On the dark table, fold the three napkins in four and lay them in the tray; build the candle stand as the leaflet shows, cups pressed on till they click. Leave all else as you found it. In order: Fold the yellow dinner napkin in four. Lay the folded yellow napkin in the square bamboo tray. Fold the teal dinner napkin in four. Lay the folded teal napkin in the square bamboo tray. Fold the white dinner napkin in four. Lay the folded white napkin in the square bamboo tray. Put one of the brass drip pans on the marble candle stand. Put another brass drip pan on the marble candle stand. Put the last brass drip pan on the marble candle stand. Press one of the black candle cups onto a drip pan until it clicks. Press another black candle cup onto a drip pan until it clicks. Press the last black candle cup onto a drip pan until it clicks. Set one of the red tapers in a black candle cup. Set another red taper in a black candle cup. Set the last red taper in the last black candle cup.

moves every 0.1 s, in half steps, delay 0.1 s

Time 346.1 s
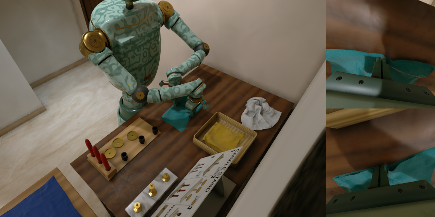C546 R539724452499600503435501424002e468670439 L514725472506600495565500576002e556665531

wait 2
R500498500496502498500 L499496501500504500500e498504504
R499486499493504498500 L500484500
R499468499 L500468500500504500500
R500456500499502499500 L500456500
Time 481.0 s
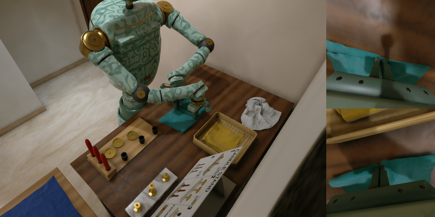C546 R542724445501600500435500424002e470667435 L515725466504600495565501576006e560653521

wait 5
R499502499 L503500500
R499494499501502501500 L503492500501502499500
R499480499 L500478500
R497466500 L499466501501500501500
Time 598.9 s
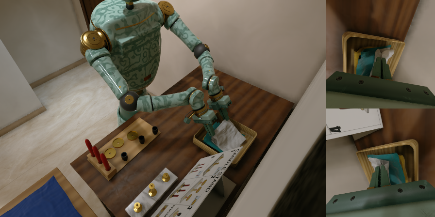C546 R556705400544581460441559555003e460659415 L577706424542582461560442444002e553660518

R475532520511500512500 L476532522511498512500
R481524515508500509500 L484524515508500509500
R487516509505500506500 L490514509504500504500
R494508505 L494506505
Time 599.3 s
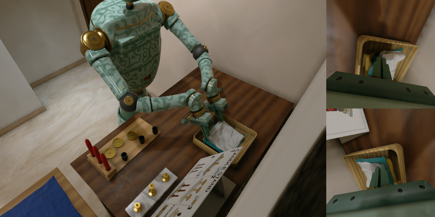C546 R552712404537586466437550559003e459662416 L572712428536587467564451441002e552662519

hold
hold
hold
R497502503495500494500 L497502503495500494500
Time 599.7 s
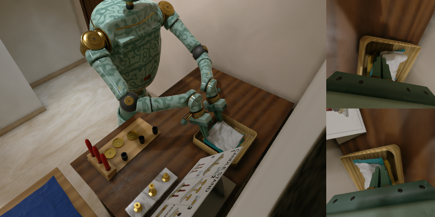C546 R551713405536587467436549560003e459662416 L572713428536588468564452440002e552663519

R497506506489500488511 L496506501489500488512
R497506506492500491500 L496506501492500491500
L496500501
hold
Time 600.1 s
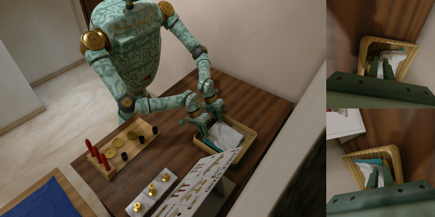C546 R551714406541583463439555557014e457664416 L571714429540584463561445443014e552665521

R499498501500500500504 L499498501500500500504
R497494503 L499496501
R497492503 L497492503
R494488503 L494488505
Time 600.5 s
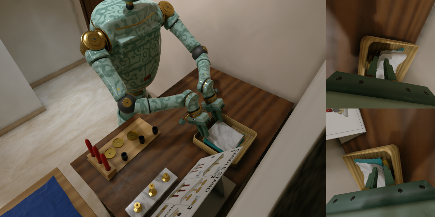C546 R551714406541583463439555557018e456664416 L571714429540584463561445443018e552665522

R490482507 L491482508
R485468513e494494487 L487468512
R484454518500500503503 L482456516501500501503
R484446515501500504500 L481448515503500503500
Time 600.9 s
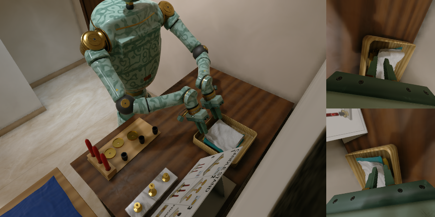C546 R548708408541583463439555557018e455664414 L568709431540584463562446443021e553665523

R484444515505500506504 L484444515505498506500e514482498
R484442515507500507500 L484442515507498507500
R484442515505500506500 L482440513505500506500
R484444515505500506500 L482444513505500506500
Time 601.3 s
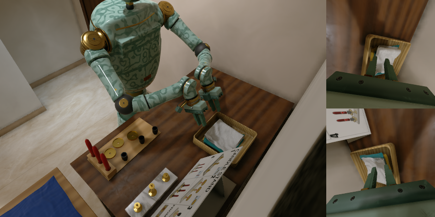C546 R545696411537586466437551559022e455661412 L565697434537587466564450442021e555662524

R484448515504500504500 L485448513504500504503
R488462511503500503500 L488462511503500503500
R491478508503500503500 L493476507503500503500
R496488504 L497488503
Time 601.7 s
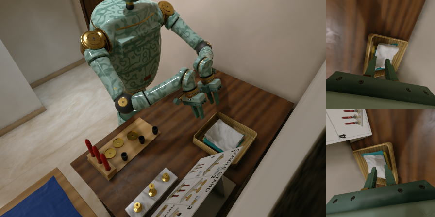C546 R542687414535588468436547560022e455658410 L562687437534589468565453440024e557659523

L497496500
R500498500
hold
R497498500500500500504 L499498501
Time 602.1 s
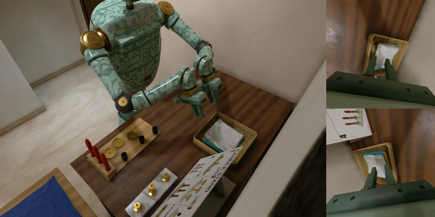C546 R541686414535588469435547561022e456657410 L562686437534589469566454440024e557658522

R486498499503502500500 L498498507500498500500
R470498497506506500507 L495496515499496501500
R445496493510512502500 L492494527498494504500
R424494491515516502508 L491494538500492506500
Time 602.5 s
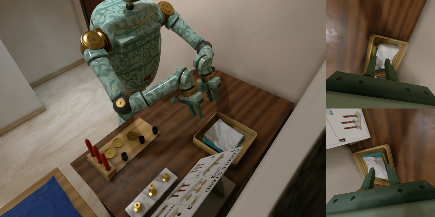C546 R537686414533589470437545564033e453658408 L561686439534589469567454442024e558659523

R411496492518520502500 L488492543500490506500
R406498491518522502507 L489494545500488506500
R404500493518520502500 L491494546501488507500
R404500496518520502507 L494494546501488507500
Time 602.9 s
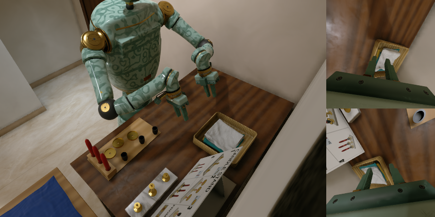C546 R518685412529593478448535578048e439658401 L559685449532590471573457447024e560659530

R405502497518522502500 L495496545500490506500
R404504498518524502506 L495496545498490507500
R401506501518524502500 L496496547500488508500
R399508502518526502506 L496498547502486509500
